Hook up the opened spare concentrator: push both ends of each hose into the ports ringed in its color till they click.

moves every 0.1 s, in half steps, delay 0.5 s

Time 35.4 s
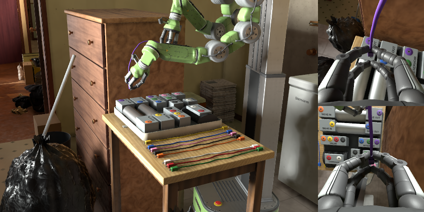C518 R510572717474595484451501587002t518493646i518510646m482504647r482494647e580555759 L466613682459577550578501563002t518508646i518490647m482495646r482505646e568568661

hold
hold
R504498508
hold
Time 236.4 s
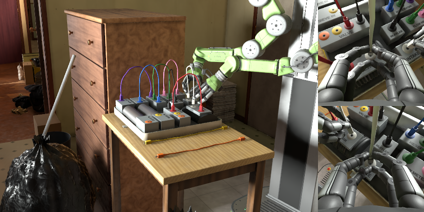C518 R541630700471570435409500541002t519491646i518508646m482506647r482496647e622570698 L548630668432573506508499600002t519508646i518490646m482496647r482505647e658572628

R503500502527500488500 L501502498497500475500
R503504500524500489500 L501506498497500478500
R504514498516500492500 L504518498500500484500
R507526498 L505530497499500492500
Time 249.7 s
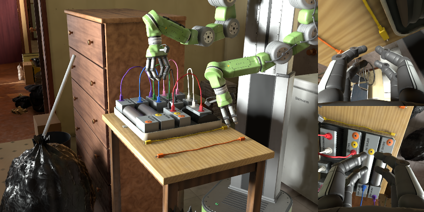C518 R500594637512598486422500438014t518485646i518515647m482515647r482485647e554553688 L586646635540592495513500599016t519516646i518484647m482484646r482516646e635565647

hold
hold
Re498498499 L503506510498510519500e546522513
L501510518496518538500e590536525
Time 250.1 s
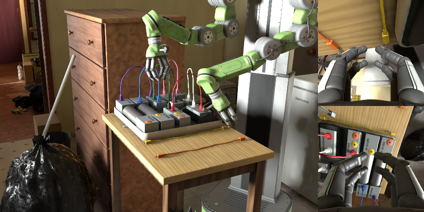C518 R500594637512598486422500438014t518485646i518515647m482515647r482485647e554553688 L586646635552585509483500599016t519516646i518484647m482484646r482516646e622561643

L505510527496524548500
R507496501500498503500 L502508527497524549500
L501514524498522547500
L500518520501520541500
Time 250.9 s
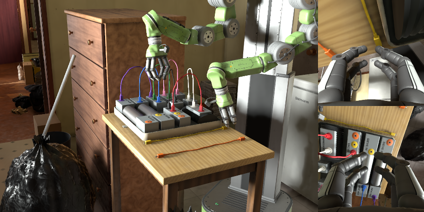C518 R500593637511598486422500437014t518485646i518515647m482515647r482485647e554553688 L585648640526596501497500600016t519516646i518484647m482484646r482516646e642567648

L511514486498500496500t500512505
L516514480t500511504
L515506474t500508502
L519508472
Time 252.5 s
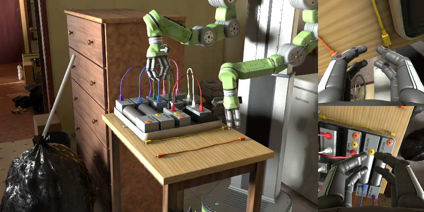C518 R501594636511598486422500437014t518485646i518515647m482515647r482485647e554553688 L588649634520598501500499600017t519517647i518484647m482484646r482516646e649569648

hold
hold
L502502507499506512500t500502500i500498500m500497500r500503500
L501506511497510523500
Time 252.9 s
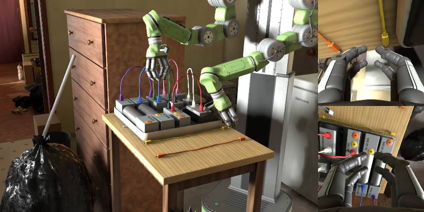C518 R500594636511598486422500437014t518485646i518515647m482515647r482485647e554553688 L586646635550586508485500599016t519516647i518484647m482484646r482516646e625562643

L503508515495514532500m500498500r500502500
L505506517497516536500
L505508517497518536500
L502508517500518536500
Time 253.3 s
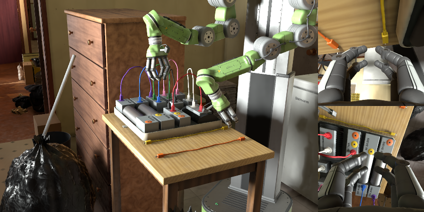C518 R500594637511598486422500437014t518485646i518515647m482515647r482485647e554553689 L586646635553584509483500599016t519516647i518484647m482484646r482516646e621561643

L500508516500518536500
L502510514501518534500
L503516510501512524500
L502524507500506513500
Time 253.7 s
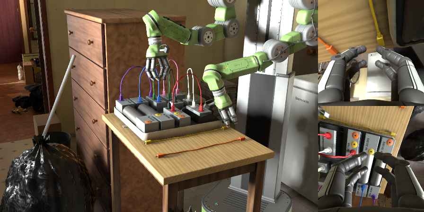C518 R500594637511598486422500437014t518485646i518515647m482515647r482485647e554553688 L585647637536593503492500600020t519518647i518482647m482482647r482518646e635564647

L499524507501502506500t500504501
L498522506
Lt501507502
hold
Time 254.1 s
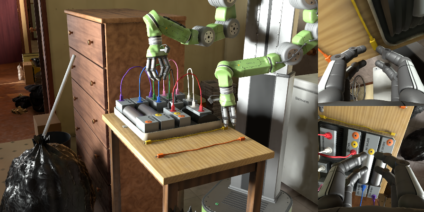C518 R500594636511598486422500437014t518485646i518515647m482515647r482485647e554553688 L585649640512599499505500600018t519517646i518482647m482482647r482518646e651568649

hold
hold
L501500496498496496500
L503500490499494492500
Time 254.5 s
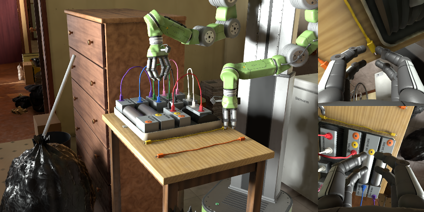C518 R501593636511598486422500437014t518485646i518515647m482515647r482485647e554553688 L585653641505600500508499600019t518517646i518482647m482482647r482518646e655570650

L505498484498492483500t500501501
L506498479497488478500t500498500
L502496481499484472500t500497500
L500496484500480467500t500496499
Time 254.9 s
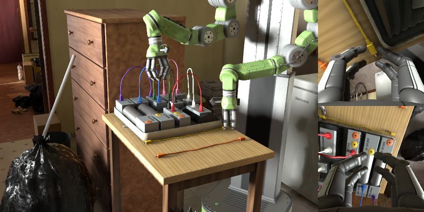C518 R501594636511598486422500437014t518485646i518515647m482515647r482485647e554553688 L585654641506600500509500600021t518519646i518482647m482482647r482518646e654570650

L496494486501478463500t500496499
L494496488503478461500t500498499
L494494488504478462500t500499500
Re500498500 L496494486504480465500e409482474
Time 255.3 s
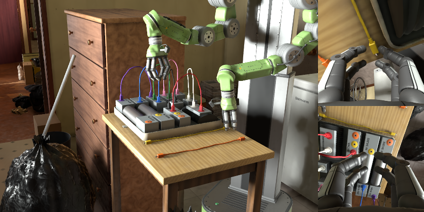C518 R500594637511598486422500437014t518485646i518515647m482515647r482485647e554553688 L586654639515599499504500600024t519522648i518482647m482482647r482518646e649569649

L499494489504484472500
L502496491503488480500
hold
L501498498500498497500
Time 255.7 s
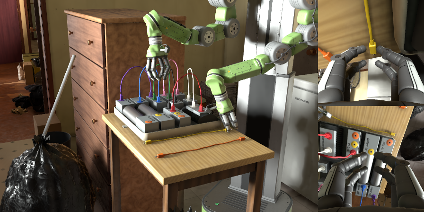C518 R500594636511598486422500437014t518485646i518515647m482515647r482485647e554553688 L586653636538592505490499599020t518518647i518482647m482482647r482518646e632566645

hold
hold
L503500502500500500500
L502500501t500498500i500502500m500502500r500498500e491490498
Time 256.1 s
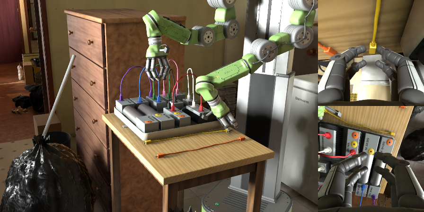C518 R500594636511598486422500437014t518485646i518515647m482515647r482485647e554553689 L585652634555582513478499598020t518518647i518482647m482482647r482518646e616562640

L499502502500508500500t500496499i500505498m500505499r500496499
L496504502500514500500t500498500i500502500m500502500r500499500
L498504503r500499500
hold
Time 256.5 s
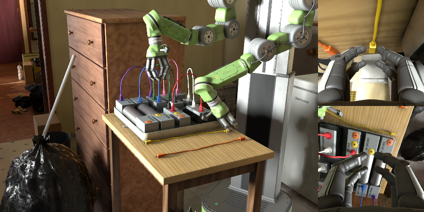C518 R500594637511598486422500437014t518485646i518515647m482515647r482485647e554553689 L585652633557581513477500597020t518518647i518482647m482482647r482518646e615562640

Lt500501500
hold
Lt500497500i500503500m500502500r500498500
L504500501t500495500i500505500m500504500r500496500
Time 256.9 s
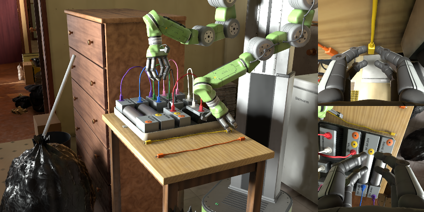C518 R500594636511598486422500437014t518485646i518515647m482515647r482485647e554553689 L585653634558581511482500598014t518515646i518485646m482485646r482516646e613561640

R503500500 Lm500505500e504506501
L506500502t500500499i500501500r500496500
R502500497e498500499 L509502502t500496498i500506497m500504498r500496498e509514502
Re497496498 Lt500489495i500516493m500512494r500488494e509514502
R502502497500498500500 L507498501t500482492i500524488m500520489r500480489
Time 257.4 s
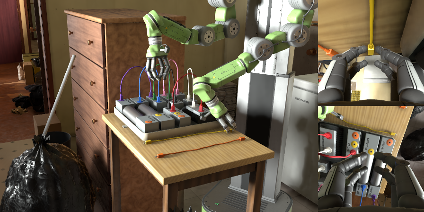C518 R500594636511598486422500437014t518485646i518515647m482515647r482485647e554553689 L584653634558581510483500599014t518515647i518485647m482485646r482515646e613561641

R503510490502490501500 L504484501499498507500t500481491i500526487m500520489r500481490
R503524477505478504500 L501468498496494518500t500484493i500522490m500514493r500487494e553498506
R504540460508462509500 L507448495495488529500t500490496i500515494m500506497r500494498e585498511
R506554447509452512500 L513436493493484535500t500489495i500517493m500508496r500492497e603494515
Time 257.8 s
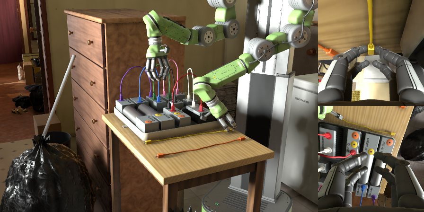C518 R500594636511598486422500437014t518485646i518515647m482515647r482485647e554553688 L585652634557581510483500599011t518513646i518486647m482490646r482511646e614562641

R508560438509448515500 L516432490492484537500t500487494i500520491m500511495r500489495e604490516
R508562438508448516500e497524472 L516434487490482535500t500485493i500522489m500514493r500486493e598490518
R508562438505448517500e502508478 L515436484488482534500t500483492i500525488m500516492r500484492e590494518
R507562439505448517500e505498484 L515438484490482533500t500482491i500526487m500517491r500483491e586498520
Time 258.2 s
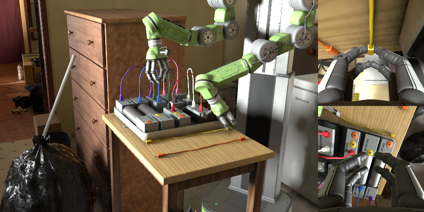C518 R500597634511599488427500432014t518485646i518515647m482515647r482485647e553554686 L585650634553584510481500598008t518511646i518487646m482495643r482506643e620563642

R507564439503446515500e505498481 L515446484488482531500e578506521
R508562438502446517500e504496482 L514450483488484529500e571510520
R508564438499448517500 L515454484487484526500
R510564439499448517500 L511458486489486524500
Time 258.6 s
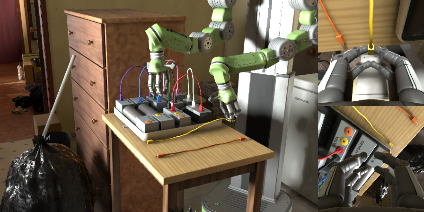C518 R501609622505600498455501411014t518485646i518515647m482515647r482485647e551559678 L586637632528595509470500595008t518512646i518487646m482495643r482506643e642562645

R509568441496446518500 L510464487488488521500
R509570446495450516500 L507470491489490517500
R507568462496464512500 L507480495494492511500
R505558481497480508500 L503490500498496506500
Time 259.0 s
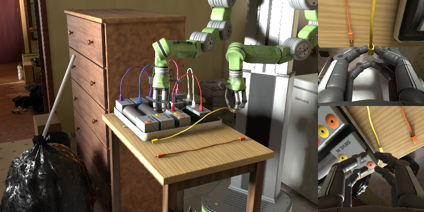C518 R502622610495600501491500400014t518485646i518515647m482515647r482485647e552558671 L588626628505600503459500591008t518511646i518487646m482495643r482505643e659562650

R502534494 Lt500485493i500521490m500513493r500488493
Lt500491496i500514495m500506498r500495498
Lt500492497i500511496m500503499r500497499
L502498501
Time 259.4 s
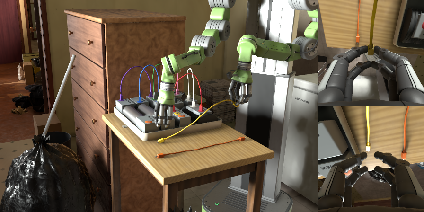C518 R503636597485599497527501404014t518485646i518515647m482515647r482485647e553562665 L590618625490599494451500587008t518511646i518487646m482495643r482505643e669562653

R502498501 Li500512495m500504498
hold
R502504507500506500500e498486499 Le500488500
R501512518499520502500e502492507
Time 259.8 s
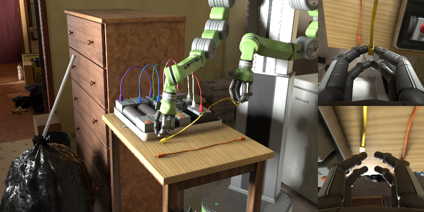C518 R504644594482598494535501406014t518485646i518515647m482515647r482485647e553564663 L590617624487599493449499586008t518512646i518487646m482495643r482506643e671562654

R502518530498530503500e506504512
R504526534499534502500e509516515
R506524525499526502500
R510524513499514502500
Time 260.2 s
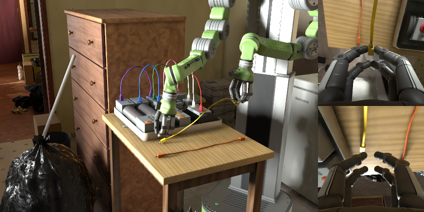C518 R504644595482598494535501406014t518485646i518515647m482515647r482485647e553565663 L590617624487599493449499586009t518512647i518487647m482494644r482507644e670562654

R512516504
R506508502
hold
hold
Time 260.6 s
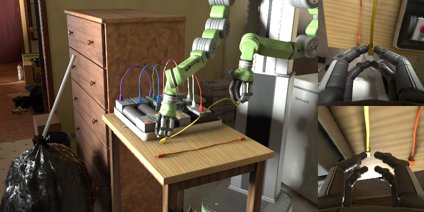C518 R504647599480598496518500402014t518485646i518515647m482515647r482485647e555565665 L590617624488599493449499586009t518512647i518487646m482494644r482507644e671560654

hold
hold
hold
R500498503
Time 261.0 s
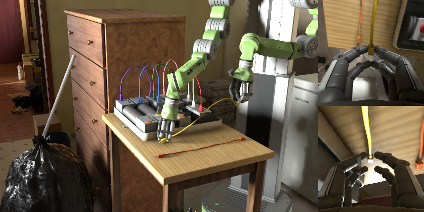C518 R505651601479598497512500401014t518485646i518515647m482515647r482485647e556566666 L590617624488599493449499586009t518512647i518487646m482494644r482507644e671560654

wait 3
Rt500505500i500495500m500495500r500504500
hold
Rt500505500i500495500m500495500r500504500
Rt500501500i500499500m500495500r500505500
Rm500495500
Rt500499500m500495500r500505500
Rt500502499i500497498m500499499r500501499
